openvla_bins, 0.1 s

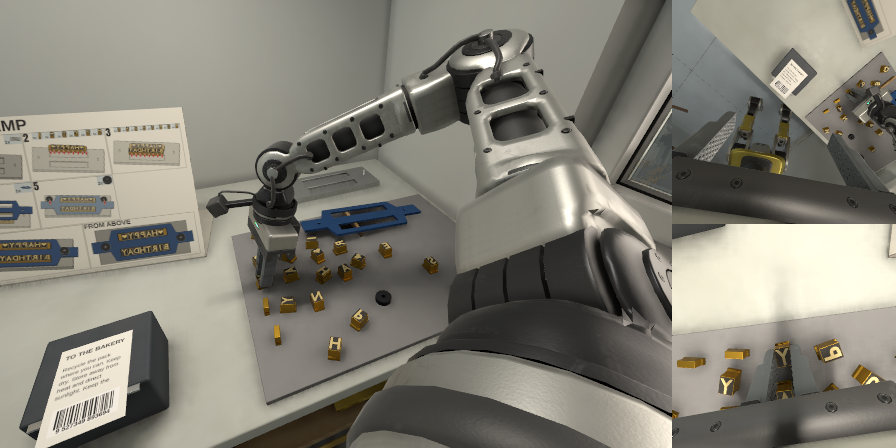R -129 92 538, -23 86 46, -47 -51 72, 17. L -271 -88 128, 0 82 58, 58 -47 67, 110. Base. Head -55 35. Camera 1278, 0 -82 -58

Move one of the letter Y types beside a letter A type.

128 128 128 128 128 128 65 128 128 128 128 128 128 255 128 128 128 128 128
